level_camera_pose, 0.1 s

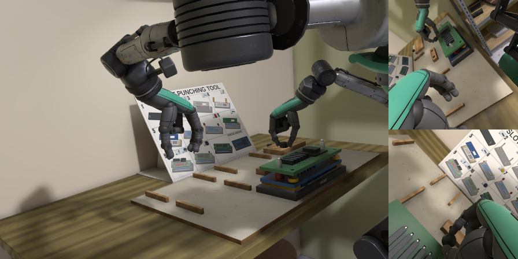R 236 254 1038, -3 100 2, -85 -4 52, 8, tips 15 31 124, 15 64 125, 6 45 63, -10 43 56, -22 42 51. L -41 177 740, 0 100 0, -72 0 -69, 48, tips 15 -15 124, 23 -78 125, 7 -78 126, -10 -40 66, -21 -39 59. Base. Camera 1178, -2 18 98, 100 9 0
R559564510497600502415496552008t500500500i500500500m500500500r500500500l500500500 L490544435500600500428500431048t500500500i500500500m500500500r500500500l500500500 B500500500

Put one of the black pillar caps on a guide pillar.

R555560498497600501409497542000t501509497i501491498 Lr500500499
